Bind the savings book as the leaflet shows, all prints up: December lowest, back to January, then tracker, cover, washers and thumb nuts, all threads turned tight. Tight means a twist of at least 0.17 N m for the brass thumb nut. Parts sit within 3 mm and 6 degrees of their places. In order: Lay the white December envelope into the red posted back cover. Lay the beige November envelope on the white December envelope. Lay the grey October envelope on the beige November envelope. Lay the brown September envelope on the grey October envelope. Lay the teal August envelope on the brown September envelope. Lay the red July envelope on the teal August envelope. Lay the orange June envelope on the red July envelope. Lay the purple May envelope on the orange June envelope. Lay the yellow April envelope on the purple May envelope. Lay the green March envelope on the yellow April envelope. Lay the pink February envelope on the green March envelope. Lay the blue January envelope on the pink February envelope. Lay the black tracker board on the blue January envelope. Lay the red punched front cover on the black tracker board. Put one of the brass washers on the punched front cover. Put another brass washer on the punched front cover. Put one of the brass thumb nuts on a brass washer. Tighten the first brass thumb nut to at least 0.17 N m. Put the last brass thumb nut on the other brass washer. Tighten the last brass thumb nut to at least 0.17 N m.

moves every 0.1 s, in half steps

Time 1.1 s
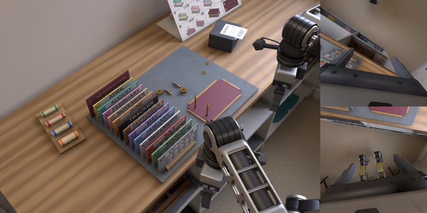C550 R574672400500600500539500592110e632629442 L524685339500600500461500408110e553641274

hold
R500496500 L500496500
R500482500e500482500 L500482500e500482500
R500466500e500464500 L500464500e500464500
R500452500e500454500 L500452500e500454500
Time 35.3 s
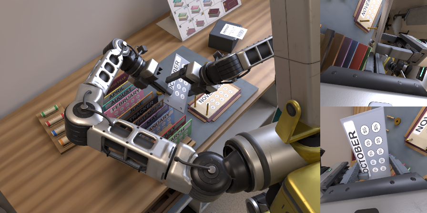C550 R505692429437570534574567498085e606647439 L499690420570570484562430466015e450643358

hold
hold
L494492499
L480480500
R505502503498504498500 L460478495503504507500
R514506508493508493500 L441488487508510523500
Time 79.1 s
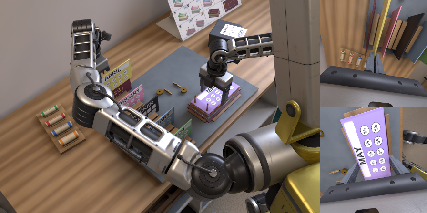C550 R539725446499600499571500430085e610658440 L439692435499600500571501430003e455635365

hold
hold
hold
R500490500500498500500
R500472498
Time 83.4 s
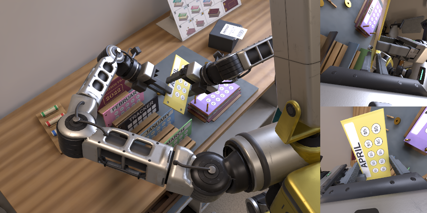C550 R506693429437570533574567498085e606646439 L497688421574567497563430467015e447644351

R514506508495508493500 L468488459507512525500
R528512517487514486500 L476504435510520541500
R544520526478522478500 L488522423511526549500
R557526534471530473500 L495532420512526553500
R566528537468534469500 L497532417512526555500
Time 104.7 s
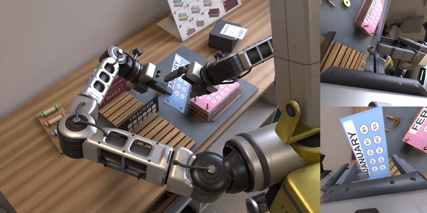C550 R505692429437570534574567498103e606646439 L499690421574567497562429467003e447645351

L500500500
hold
hold
R500500500500500500460
R502498500500500500460
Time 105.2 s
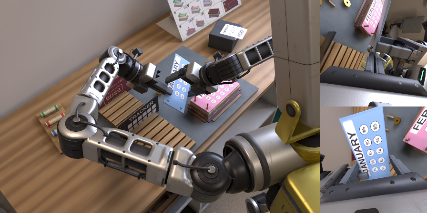C550 R505692429437570534574567498085e606647439 L499690421574567497562429467003e447645351

R502498500500500500460
R502500500500500500490
R500500500500500500490
R500500500500498500490
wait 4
L500500500500500500512
hold
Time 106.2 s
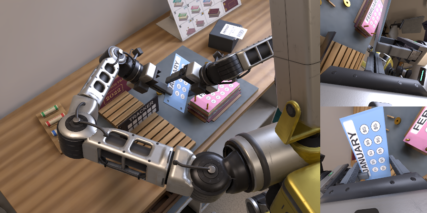C550 R505692429437570533574567498085e606647439 L499690421574567497562429467008e447645351

hold
hold
L492492500
L478480500
R505502503497504496500 L458478496504504509500
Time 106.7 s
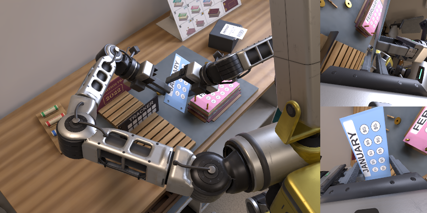C550 R506692429437571533574567498085e606647439 L496687420574567497563430466015e447645351

R514506508495508493500 L437488489507512525500e501476496
R527514515487514486500 L428504483509520539500e503470493
R544522526478522478500 L429522481511524549500
R557526532471530473500 L431532478512526555500
R564528535468534469500 L431532480512526555500
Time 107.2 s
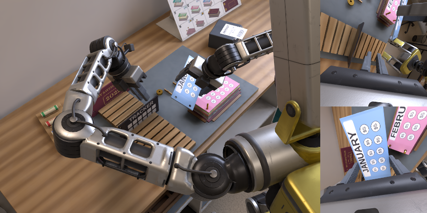C550 R516698435458586529582550471085e608646439 L477691416540592494576464447015e447639348

R566532537467534465500 L431530480512526555500
R568532536467534465500 L432528482512524553500
R567528532467534467500 L443536486510520545500
R565526531467532467500 L462554491508514531500
R552530527472528473500 L479568494503508518500e495514495
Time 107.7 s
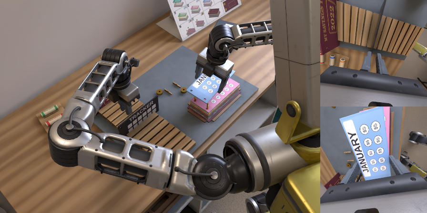C550 R534705444493599507576510436085e610647440 L462702412501600500573499431015e445639343

R536536518482520481500 L491570498501504506500e499512506
R522538510490512490500 L498562500
R509536504495504495500 L500550500
R503526504 L500532500
L500514500
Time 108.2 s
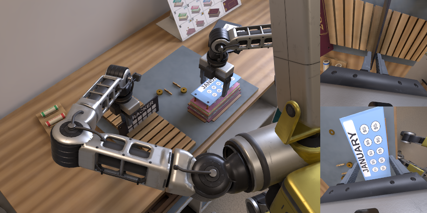C550 R538714446500600500572500431085e610652440 L462716412500600500572500430015e445642344

R500502500
L502500500
hold
hold
L500500500500500500485
hold
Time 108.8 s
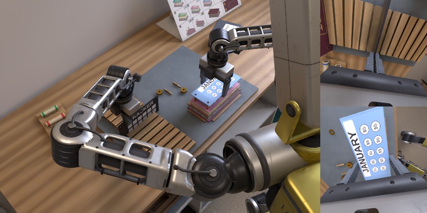C550 R538714446500600500572500431085e610652440 L462716412500600500572500430003e445642344

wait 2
L500498500
R500502500500502500500 L500486500
L500470500
R500506500 L500450500
R500512500 L500436500
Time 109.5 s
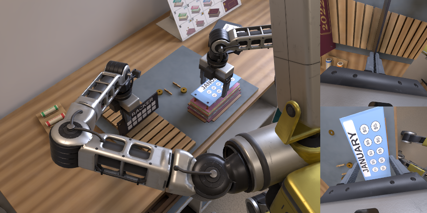C550 R538715446500600500571500430085e610653440 L462709412500600500572500430003e445641343

R500522500 L500444500
R500528500 L500462500
R500524500 L500482500
R500516500
R500508500
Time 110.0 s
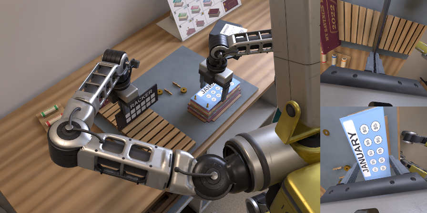C550 R538720446500600500571500430085e609655440 L462701412500600500572500430003e445638342

hold
hold
R500500500500498498500
hold
R500500500500500500500
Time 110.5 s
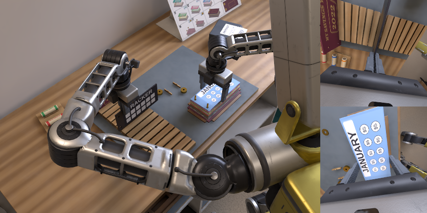C550 R538721446501600500572499431085e609656440 L462701412500600500572500430003e445638342

R500498500500500500518
R500498500500500500500
hold
hold
R500498500
R502482498
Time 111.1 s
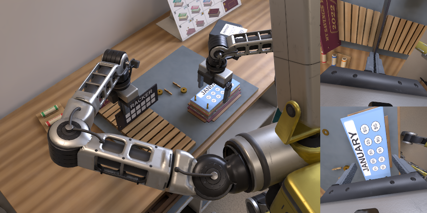C550 R538721446501600500572499430103e609656440 L462701412500600500572500430003e445638342

R501462494503498504500 L502498500
R504442477513488514500 L511496502499498494500
R506426458522476522500 L521494504495494487500
R508418446529470527500 L540490509493488475500
R507418440532468531500 L559486511491482463500
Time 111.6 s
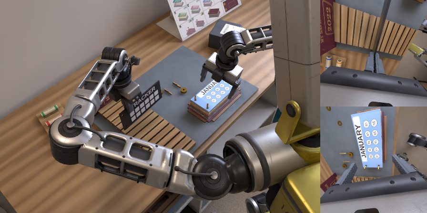C550 R539704438485598514580520443103e619647440 L467699413510599497574490434003e446638344

R505420438533466533500e554458494 L572482515490478455500e504502524
R495424440533466533500e539462493 L581478517488476449500e504504522
R457442455530466531500 L583476519488474447500
R416462475528468529500 L579476520488474447500
R389480492525474526500 L571476519489476451500
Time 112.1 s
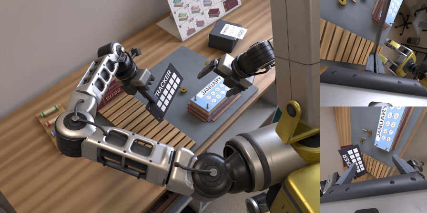C550 R534688426453583531581554477103e623640440 L486694417550586494574453452003e447641350

R383496506520478521500 L564478518490480457500
R403514512513484514500 L547482514492486469500
R428526516508492509500 L528490509496490480500
R452532515 L513494504
R468530514502500502500 L504498499
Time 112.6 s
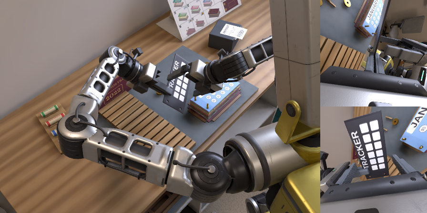C550 R507690428438571533574567498103e607646439 L499689421574567497563430467003e447645351

R484518511 L500500500500500500500
hold
hold
hold
R500500500498500500460
R500500500498500500460
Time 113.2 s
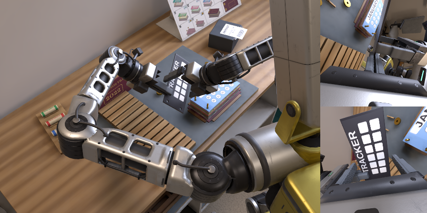C550 R505692429437570534574567498103e606647439 L499690421574567497563430467003e447645351

R500500500500500500460
R500500500500500500490
R500500500500500500490
R500500500500500500490
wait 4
L500500498500500500512
hold
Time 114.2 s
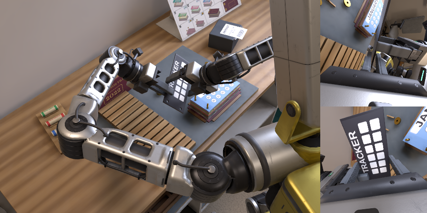C550 R505692429437570533574567498085e606647439 L499690420574567497563430467015e447645351

L500500500
hold
L494494501
L480482500
R505502503498502498500 L452476507501504508500
R512506508495506493500 L417484515506510519500
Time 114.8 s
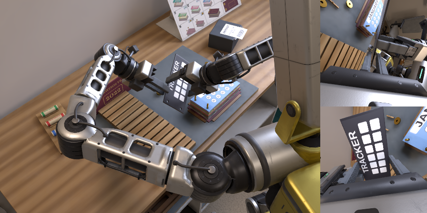C550 R505692429437570533574567497085e606647439 L496687421574568497563430466015e447644351

R528514517487514486500 L393500526508516533500e516472532
R544522526478524478500 L380518535510522545500
R559528532470530471500 L375528540512524551500
R565530535467532467500 L371532540512524553500
R568530536467534467500 L369532541512526555500
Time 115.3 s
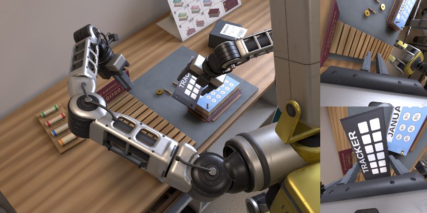C550 R518699436462588527583546467085e609646440 L462691430540592494576464447015e452639362

R568530536465536468500 L370530543512526555500
R565528535465534468500 L381534539511524549500
R563526531467532467500 L402540533510518541500
R553528525474526472500 L435548522507512529500
R538534517482518481500e498510500 L469558510
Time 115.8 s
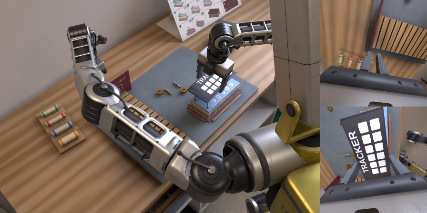C550 R535706445494600505575507434085e611649440 L434700439502600499572498431015e458642372

R522538510490512488500 L493560503501502504500
R509536504 L498550502
R502526502 L500532502
R500512502500500500500 L500514500
hold
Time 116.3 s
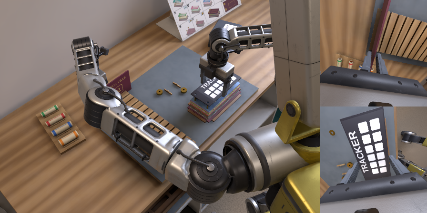C550 R538714446500600500571500430085e610652440 L433711440500600500572500430015e458647373

hold
L500500500500500500485
hold
hold
hold
R500500500 L500498500
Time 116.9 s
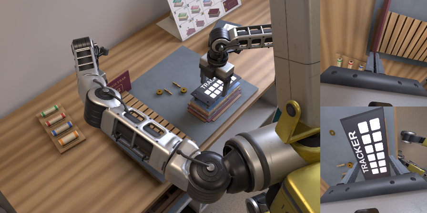C550 R538714446500600500571500430085e610652440 L433711440500600500572500430003e458647373

R500506500 L502486500
R500512500 L502472502500502500500
R502520500 L502450502
R500524500 L502434502
R500522500 L500442500
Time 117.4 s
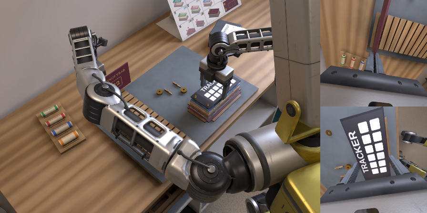C550 R538718446500600500571500430085e610654440 L434699440500600500571500430003e458643372

R500516500 L500462500
L500482500
hold
hold
hold
R500500500500500502525
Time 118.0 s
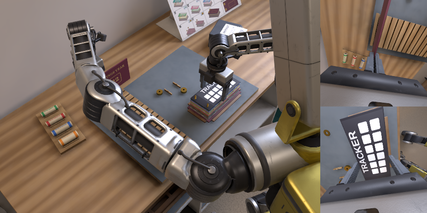C550 R538720446500600500571500430085e610655440 L434696440500600500571500430003e459640372

hold
R500500500500500500500
hold
R500490498
R502474498502498502500
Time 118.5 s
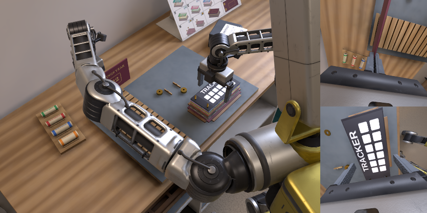C550 R538718446499600500572501430110e610655440 L434696440500600499571500430003e459641372

R503452485507492507500 L509498496499498496500
R504432467517482517500 L529496491498494490500
R507422450527474525500 L558492481496490478500e488488478
R509422439530468529500 L592488471494484467500
R506422436532466531500 L617488464490480457500
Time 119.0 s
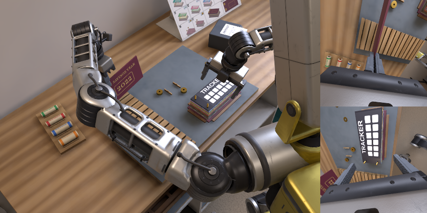C550 R540702436481597516581525447110e621645440 L446695436515599497575487436003e456639368

R500424437533466533500 L627486462489478451500
R476434448530468531500 L631484461486476450500
R436452465530468529500 L631482461486476450500
R399472484528470527500e443496500 L627482462489476451500e478514457
R382490500522476522500 L624482465489478451500e480516459
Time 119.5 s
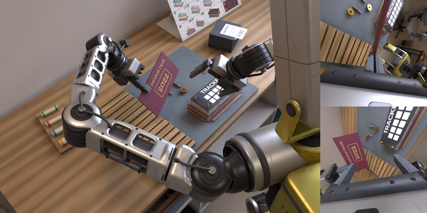C550 R524686425445577532578561487110e621640440 L484690424560580495571444458003e449642356

R392506508517482517500 L604482470490482459500e486514466
R413520514512488512500 L572488480493486471500e489514476
R440528517 L541492490497492482500
R460530516503498504500 L518496497
R478526512
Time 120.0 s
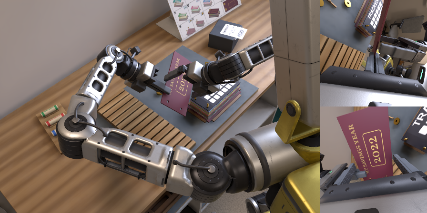C550 R506692429437570534574567498110e607646439 L497688420574567497562429466003e447645351

R491512508
hold
hold
hold
R502500500498500500460
R502500500498500500460
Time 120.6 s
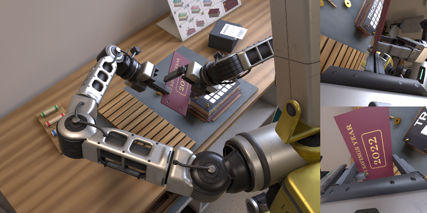C550 R505692429437570533574567498104e606647439 L497688420574567497562429466003e447645351

R502500500500502500460
R500500500500502500490
R500500500500500500490 L498500500500498500500
R500500500500500500490
hold
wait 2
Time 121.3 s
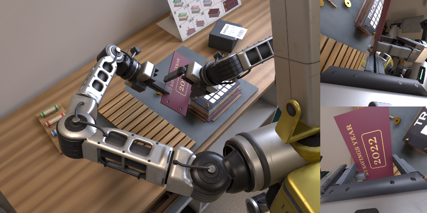C550 R505693429437570534574567498103e606647439 L497688420574567497562429466003e447645351

hold
L500500500500500500511
hold
hold
R500498500
L496494499
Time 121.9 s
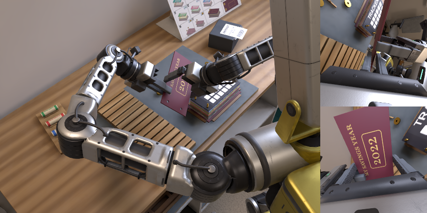C550 R506693429437570534574567497103e606647439 L497688420574567497562429466014e447645351

L486488501
R505502503497502496500 L475478497501500504500
R512506508493506493500 L467468488502504510500
R527512515485514486500 L475468474506510519500
R546522526478522478500 L492482459508516531500
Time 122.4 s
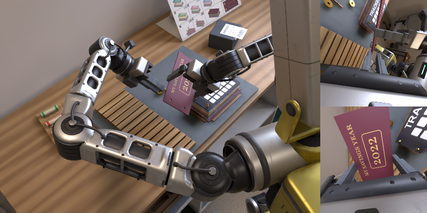C550 R509694431443576532577563490103e607646439 L491682418569573496566435463014e446642348

R557526534472528473500 L507494448509518539500
R564530537468534469500 L510496445510520541500
R567530534467534465500 L510496445510520541500
R567530534467534465500 L508494448510520541500
R565528535467534467500 L508494448510520541500e504474479
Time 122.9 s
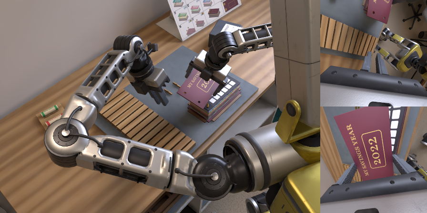C550 R527703441480596517581526447103e610646440 L494680402532595495577471443014e445636340

R563528533468532469500 L508492448509520539500e505474481
R553528525473526475500 L507492450507518537500e506476489
R538532517482518481500 L506492456506516533500
R522538510490512488500 L504496467505512526500
R509538504 L502496479503508516500
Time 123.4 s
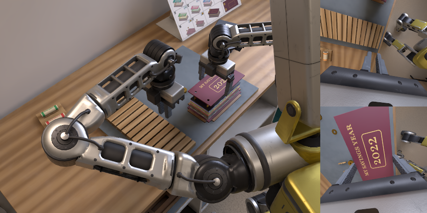C550 R538712446499600500572500430103e611651440 L495679391502600500573498431014e447630336

R500526502 L502498489501506508500
R500512500500500500500
R500502500
L500500500
hold
R500502500
